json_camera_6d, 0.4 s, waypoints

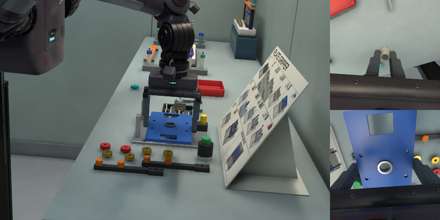R 12 32 1178, -6 94 32, -100 -8 3, 104. L 14 -220 1748, -7 95 31, -48 25 -84, 17. Base. Camera 525, 6 -95 -32
{"right": {"position": [0.012, 0.032, 1.178], "rotation": [-0.056, 0.318, -0.946, -0.996, -0.077, 0.033], "gripper": 0.104}, "left": {"position": [0.014, -0.220, 1.748], "rotation": [0.876, 0.205, -0.436, -0.478, 0.247, -0.843], "gripper": 0.017}, "base": [0.000, 0.000, 0.000]}

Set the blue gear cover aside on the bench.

{"right": {"position": [-0.006, 0.117, 1.074], "rotation": [-0.058, 0.313, -0.948, -0.996, -0.078, 0.036], "gripper": 0.094}, "left": {"position": [0.014, -0.220, 1.747], "rotation": [0.876, 0.205, -0.436, -0.478, 0.247, -0.843], "gripper": 0.000}, "base": [0.000, 0.000, 0.000]}
